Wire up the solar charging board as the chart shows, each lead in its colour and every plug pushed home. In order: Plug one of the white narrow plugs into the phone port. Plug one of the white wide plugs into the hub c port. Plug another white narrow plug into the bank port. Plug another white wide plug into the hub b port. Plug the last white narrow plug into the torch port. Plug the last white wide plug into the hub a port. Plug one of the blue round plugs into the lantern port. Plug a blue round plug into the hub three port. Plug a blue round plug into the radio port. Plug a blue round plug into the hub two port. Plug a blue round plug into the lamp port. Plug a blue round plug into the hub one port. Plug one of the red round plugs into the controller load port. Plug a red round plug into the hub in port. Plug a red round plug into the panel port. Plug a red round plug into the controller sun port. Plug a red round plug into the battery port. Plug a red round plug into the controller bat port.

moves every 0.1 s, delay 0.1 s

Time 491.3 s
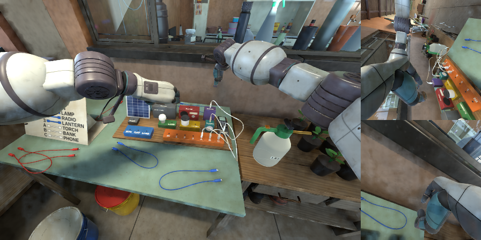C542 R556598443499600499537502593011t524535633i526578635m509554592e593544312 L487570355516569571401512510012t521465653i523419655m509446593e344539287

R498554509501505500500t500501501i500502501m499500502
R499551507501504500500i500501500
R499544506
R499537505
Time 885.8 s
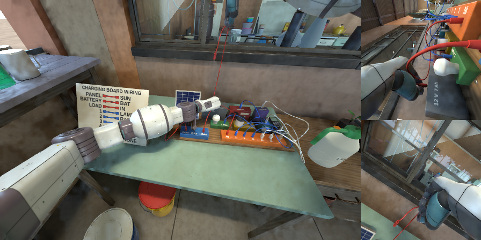C542 R550515419505596529514471595000t524548634i528564636m509556580e615510294 L550614416529544585411544508000t518446651i525434655m509444579e409593319

hold
L500501499
Lt504493498i502512496
Lt504498500i501508498m500500499
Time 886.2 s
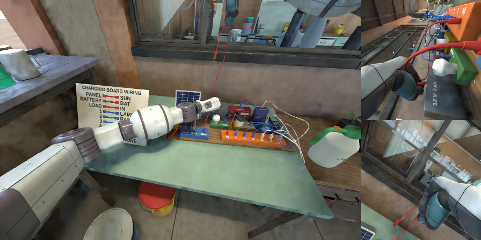C542 R550515419505596529514471595000t524548634i528564636m509556580e615509294 L550615416529544585411544508000t518447651i525434654m509444579e409593319

Lt504499500i501506498
hold
hold
Lm500500501
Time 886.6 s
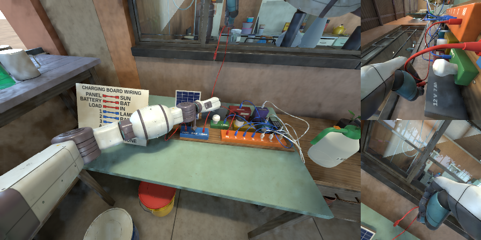C542 R550515419505596529514471595000t524548634i528564636m509556580e615509295 L550615416529544585411544508000t519449651i525434655m509444578e409593319

Lt503497500
Lt503502500i500501499m500501504
Lt503509501i499492500m500500507
Lt502515502i498486501m500503510
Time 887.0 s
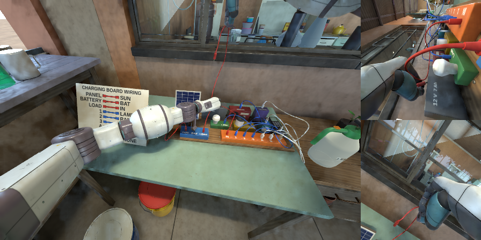C542 R550515419505596529514471595000t524548634i528564636m509556580e615509295 L550615416529544585411544508000t519449652i525434654m509445580e409593319

Li498487501m500503507
Lt500508501m500501505
Lm500500503
L500501501t501505500
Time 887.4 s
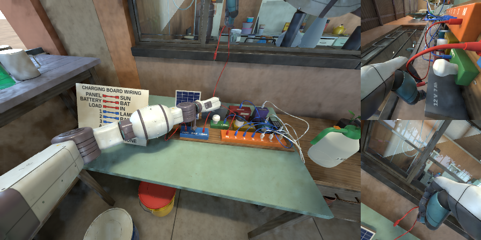C542 R550515419505596529514471595000t524548634i528564636m509556580e615509295 L550614416529544585411544508007t520461653i523421655m509448589e409593319

Lm500499502
Lt502505501
Lt502505501m500499502
hold
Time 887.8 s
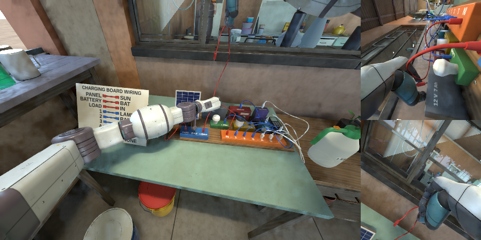C542 R550515419505596529514471595000t524548634i528564636m509556580e615510295 L550614416529544585410544508009t520463652i523420655m509447592e409593320

Lt502505501
hold
hold
Lt503505502
L499501499
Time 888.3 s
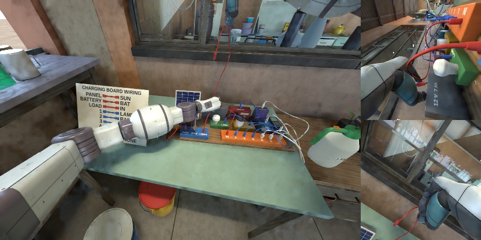C542 R550515419505596529514471595000t524548634i528564636m509556580e615510295 L550614416529544585410544508010t520463653i523420655m509446593e409593320

L497497491t503506502
R499499500 L494491482
R495490495 L491482475498500502500t503504500
R490479490 L491473474496500505500t501499500
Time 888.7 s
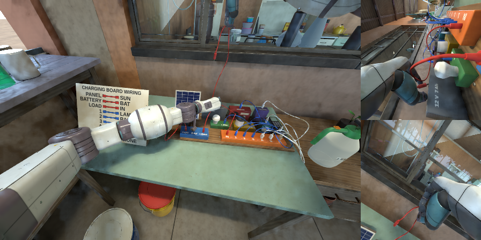C542 R550516419505596529514471595000t524548634i528564636m509556580e615509294 L549613412529544585410544508014t522468654i523420655m509446593e406592319

R487471485501500500500 L492464478494500509500t499496499e482435519
R486469484 L493461483492499512500t498496499e489426521
R487470485 L494460488490499513500t498497499e495425519
R488473487 L494463490490500513500e499426515
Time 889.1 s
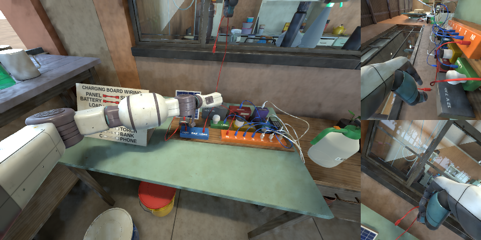C542 R545505414505595530514470594000t524548634i528564636m509556580e614505294 L545600404524552582406535505012t522466654i523420655m509446593e399571325

R489476489 L493468492491500512500e502429511
R490480490 L492471492492499510500
R492485492 L491478492493499509500
R495488494 L491483494494500507500
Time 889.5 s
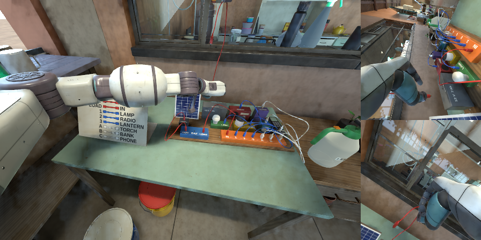C542 R540496409505595530514470594000t524548634i528564636m509556580e611499294 L542588399514564576402520501011t521464653i523420655m509446593e399545329

R497493497 L494491497
L498496499498500502500
L500500500
hold
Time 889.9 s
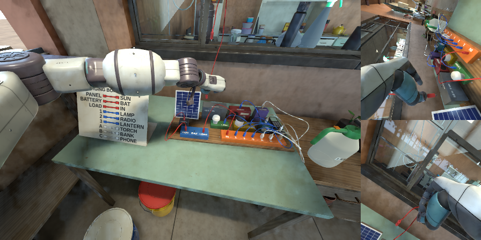C542 R539492407505595529514470594000t524548634i528564636m509556580e610497294 L539583398509568572401513500011t521464653i523420655m509446593e399535329

hold
hold
hold
hold
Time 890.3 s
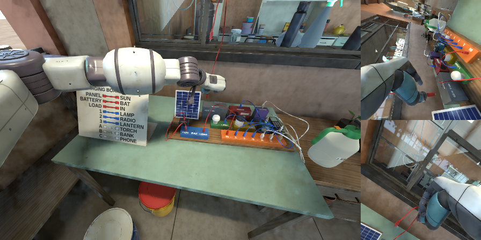C542 R539492407505595529514470594000t524548634i528564636m509556580e609497294 L539583398509569572401513500011t521464653i523420655m509446593e399535329

hold
R500500500
hold
hold
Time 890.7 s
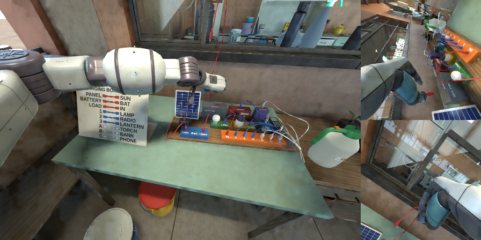C542 R539492407505595529514470594000t524548634i528564636m509556580e609497294 L539583398509569572401513500011t521464653i523420655m509446593e399535329

hold
hold
hold
hold
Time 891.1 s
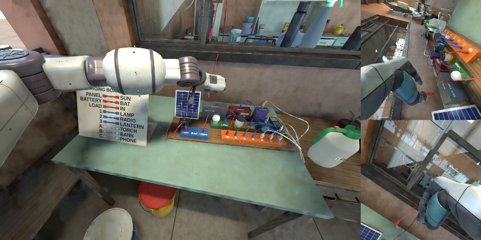C542 R539492407505595529514470594000t524548634i528564636m509556580e609497294 L539583398509569572401513500011t521464653i523420655m509446593e399535329

hold
hold
hold
hold
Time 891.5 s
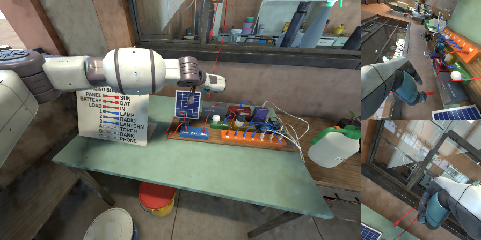C542 R539492407505595529514470594000t524548634i528564636m509556580e609497294 L539583398509569572401513500011t521464653i523420655m509446593e399535329

hold
hold
hold
hold
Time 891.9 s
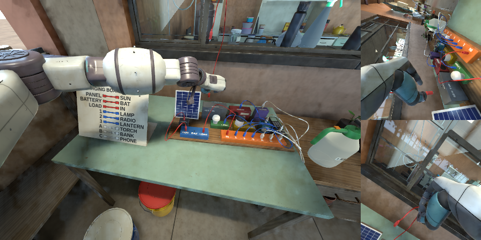C542 R539492407505595529514470594000t524548634i528564636m509556580e609497294 L539583398509569572401513500011t521464653i523420655m509446593e399535329

hold
hold
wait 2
L498503502503500497500
L496506504506500495500
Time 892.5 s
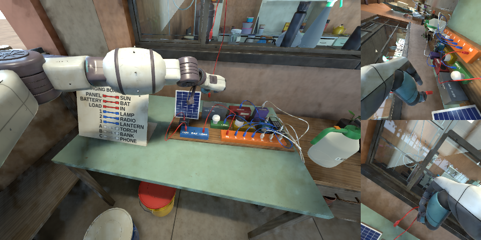C542 R539492407505595529514470594000t524548634i528564636m509556580e609497294 L539583398509568572401513500011t521464653i523420655m509446593e399535329

L494509506507500494500
L496508507508500494500
L498508507508500494500
L500507506507500494500
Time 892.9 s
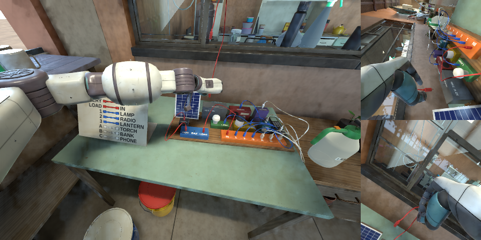C542 R539492407505595529514470594000t524548634i528564636m509556580e610497294 L538586400514560579402521502011t521464653i523420655m509446593e395546327

L501505506506500495500
L500504505505500497500e499517497
L500502502503500498500
hold
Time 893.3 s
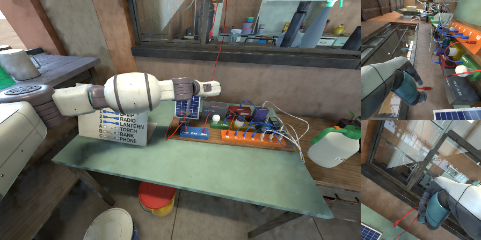C542 R539492407505595529514470594000t524548634i528564636m509556580e610497294 L538587403518553583404526503011t521464653i523420655m509446593e394556326

hold
hold
hold
L501500502
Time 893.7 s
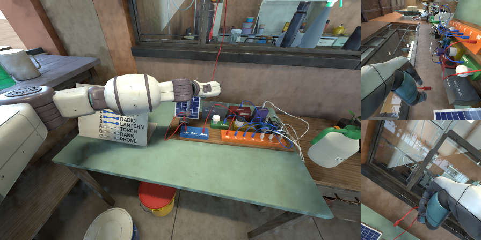C542 R539492407505595529514470594000t524548634i528564636m509556580e610497294 L538588403518553583404527504011t521464653i523420655m509446593e394557325

L502500504
L502500504
L502501503
hold
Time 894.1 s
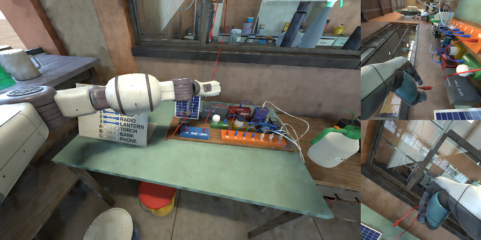C542 R539492407505595529514470594000t524548634i528564636m509556580e609497294 L538588404518553583404527503011t521464653i523420655m509446593e394557326

hold
hold
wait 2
Lt500497500i501505500
L500499500t500495500i501506500
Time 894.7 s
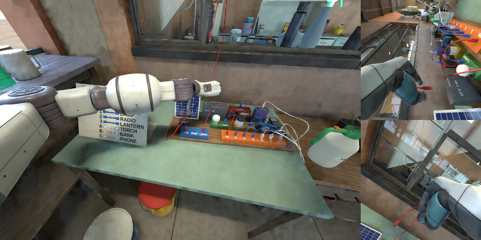C542 R539492407505595529514470594000t524548634i528564636m509556580e610497294 L539588404518553583404527504011t521464653i523420655m509446593e395557326

Li501506500
Lt500495500i501506500
Lt500496500i500504500
Lt500496500
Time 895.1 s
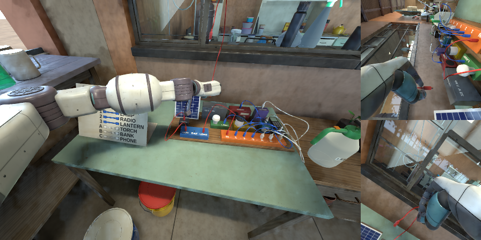C542 R539492407505595529514470594000t524548634i528564636m509556580e610497294 L539588404518553583404527504000t522458653i524428655m509446593e395557326

Lt500498499i500503499m500500499
Lt500495498i501506498m500500497
Lt500498500i500500499m500499500
Lt500498500i500502500
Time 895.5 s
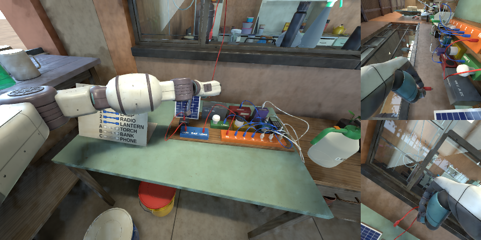C542 R539492407505595529514470594000t524548634i528564636m509556580e610497294 L539588404518553583404527504000t522455652i525432654m509446591e395557326

Lt501495499i501505499m500500498
Lt501492498i502509498m500501496
hold
Lt500494498i500506498m500500496
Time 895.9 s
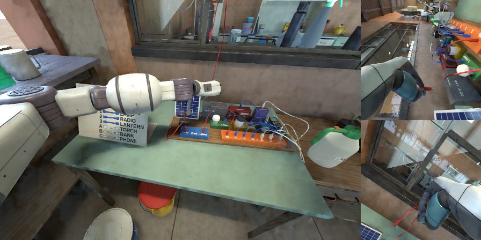C542 R539492407505595529514470594000t524548634i528564636m509556580e610497294 L539588404518553583404527504000t522454653i525432655m509446589e395557326

Lt500496499i500504499m500500496
Lt500497499i500503499m500500496
Lt500498500i500502500m500499497
Lt500499500m500499500
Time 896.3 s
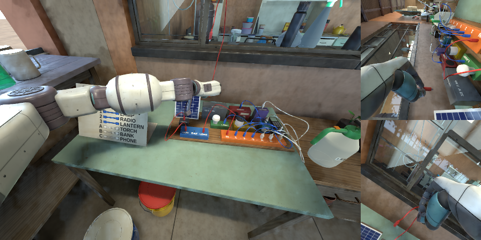C542 R539492407505595529514470594000t524548634i528564636m509556580e610497294 L539588404518553583404527504000t521454653i525432655m509446585e395557326

Li500502500m500500502
Lt500498499m500500503
Lt501494498i501506498
Lt501490498i502510497m500500498
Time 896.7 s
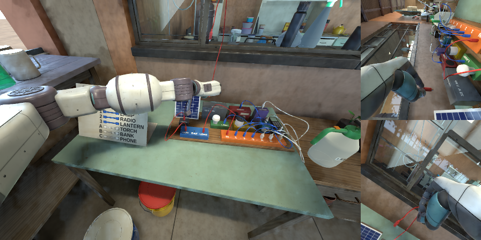C542 R539492407505595529514470594000t524548634i528564636m509556580e610497294 L539588404518553583404527504000t521455653i525432655m509446586e395557326

Lt501490498m500500496
hold
Lt501490497i501510497m500500496
Lt501492498i501508498m500500496
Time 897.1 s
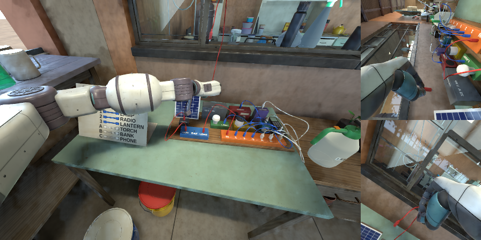C542 R539492407505595529514470594000t524548634i528564636m509556580e610497294 L539588404518553583404527504000t521453653i525433655m509445583e395557326

Lt500495499i500505499m500499498
Lm500500501
Li501506498m500500503
Lt501496499i501503499m500500504
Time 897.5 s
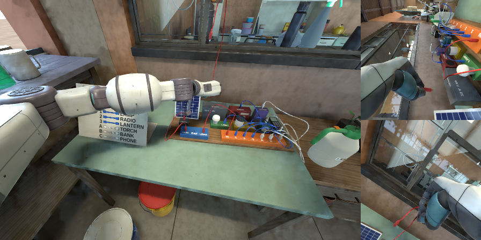C542 R539492407505595529514470594000t524548634i528564636m509556580e610497294 L539588404518553583404527504000t521454654i525433656m509445582e395557326

Lt501503499i499492501m500500506
Lt500509500i498488500m500501509
Lt500511499i498484500m500500508
Lt500508500i499492499
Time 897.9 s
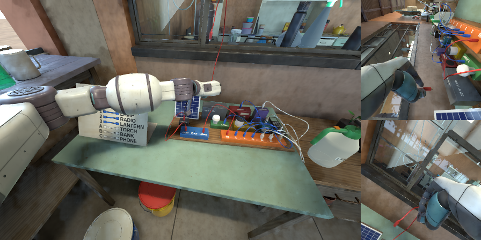C542 R539492407505595529514470594000t524548634i528564636m509556580e610497294 L539588404518553583404527504003t521459653i524425656m509446589e395557326

hold
hold
hold
hold
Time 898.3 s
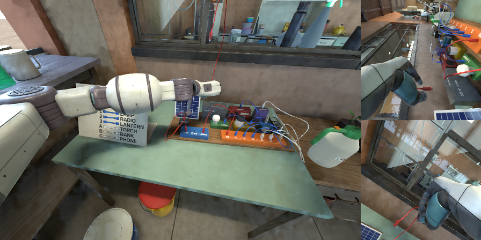C542 R539492407505595529514470594000t524548634i528564636m509556580e610497294 L539588404518553583404527504012t521464653i523419655m509445592e395557326

L500500501
hold
L500500501
hold
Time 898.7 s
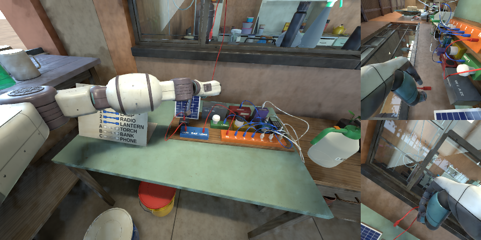C542 R539492407505595529514470594000t524548634i528564636m509556580e610497294 L539588404518553583404527504012t521465653i523419655m509445592e395557326

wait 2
L499500501t500497500i500504500
Lt500494500i501506500
Li501506500
Lt500495500i501506500
Lt500496500i501505500
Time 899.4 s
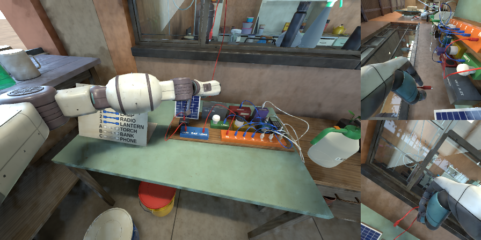C542 R539492407505595529514470594000t524548634i528564636m509556580e610497294 L538588405518553583404527504005t522460653i524424655m509445592e395557326

Lt500496500i500504500
Lt500498499i500504499
Lt500495499i501507498m500501498
Lt500499500i500499500m500500501
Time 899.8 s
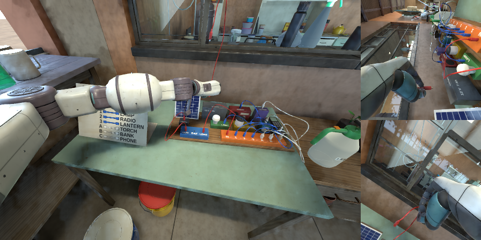C542 R539492407505595529514470594000t524548634i528564636m509556580e610497294 L538588405518553583404527504000t522455653i524430655m509445592e395557326

Lt500501500i500499500
Lt500497499i500504499m499500500
Lt500493498i501509498m500501496
Li501509497
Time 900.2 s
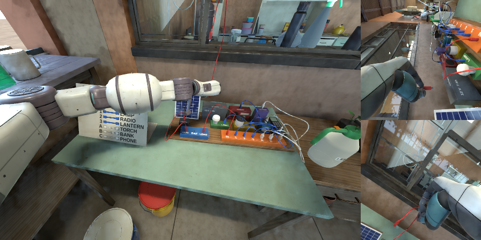C542 R539492407505595529514470594000t524548634i528564636m509556580e610497294 L538588405518553583404527504000t522455653i525431655m508445592e395557326

Lt500493498m500500496
L500500501t500492498i501508497m500500496
Lt501492498m500500496
Lm500500496
